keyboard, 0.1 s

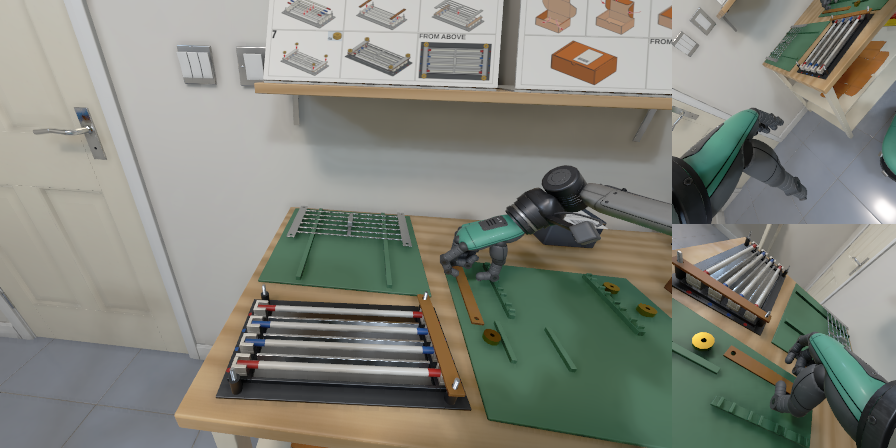R 260 351 422, -5 100 0, -99 -5 15, 17, tips 17 24 106, 17 70 108, 6 43 74, -10 40 66, -21 39 60. L -403 190 49, -1 100 0, -42 -1 -91, 96, tips 15 12 123, 21 -106 124, 4 -106 125, -13 -107 122, -28 -104 102. Base. Head -6 14. Camera 1201, 1 49 87, 100 -3 0

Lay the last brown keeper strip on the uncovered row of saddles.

R> f7 s2 l1 x1
